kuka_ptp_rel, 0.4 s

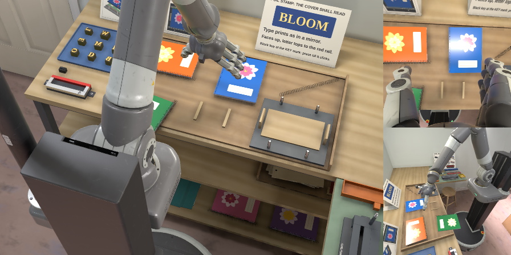R joints 3 27 -2 123 5 10 76, 603 -45 161, 37 -3 -93, -2 -100 2, 152, tips 0 -97 174, 30 94 176, 0 94 176, -30 94 176. Torso joints 822. Base. Camera -464 -345 1303, 56 20 -81, 32 -95 -1

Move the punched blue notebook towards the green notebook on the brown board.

PTP_REL {A1 3.02, A2 13.73, A3 -2.32, A4 -24.49, A5 -9.50, A6 28.36, A7 -11.29}
